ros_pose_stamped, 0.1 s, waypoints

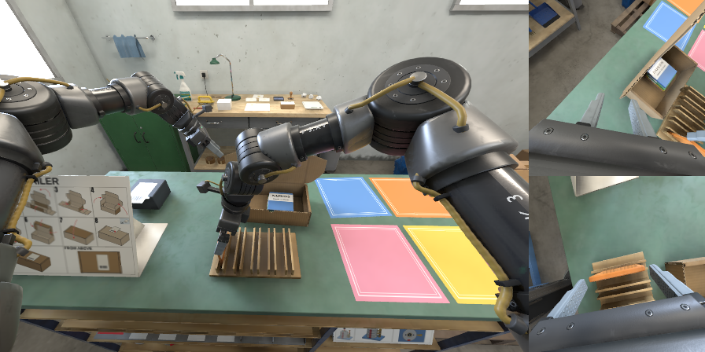R 424 156 122, -3 34 -94, 100 8 -1, 110. L 710 248 217, 27 -49 -83, -86 -51 2, 44. Base. Head 6 38. Camera 137 9 560, 78 8 -62, 10 -99 0
right_pose: {position: {x: 0.4243, y: 0.1564, z: 0.1222}, orientation: {x: -0.670, y: -0.722, z: -0.117, w: 0.130}}
right_gripper: {position: 0.1098}
left_pose: {position: {x: 0.7101, y: 0.2485, z: 0.2168}, orientation: {x: 0.831, y: -0.473, z: 0.248, w: 0.154}}
left_gripper: {position: 0.0439}
base: {forward: 0.0000, left: 0.0000, turn_left: 0.000}
head: {pan: 0.104, tilt: 0.664}

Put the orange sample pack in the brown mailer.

right_pose: {position: {x: 0.4239, y: 0.1635, z: 0.1050}, orientation: {x: -0.673, y: -0.720, z: -0.116, w: 0.127}}
right_gripper: {position: 0.1052}
left_pose: {position: {x: 0.7102, y: 0.2480, z: 0.2166}, orientation: {x: 0.835, y: -0.466, z: 0.250, w: 0.153}}
head: {pan: 0.111, tilt: 0.666}
